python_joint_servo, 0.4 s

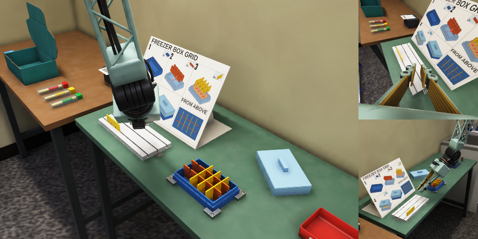R joints -28 46 118 -38 -32 13, 767 510 118, 41 58 -70, 83 -56 2, 18. Torso joints 147. Base. Camera 295 -253 688, 54 65 -54, 77 -64 0
arm.servo_j([-0.482, 0.804, 2.052, -0.670, -0.555, 0.225])
arm.gripper.move(0.018)
torso.move(0.147)
base.move(0.000, 0.000, 0.000)

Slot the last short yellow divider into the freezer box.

arm.servo_j([-0.489, 0.877, 1.878, -1.194, -0.604, 0.502])
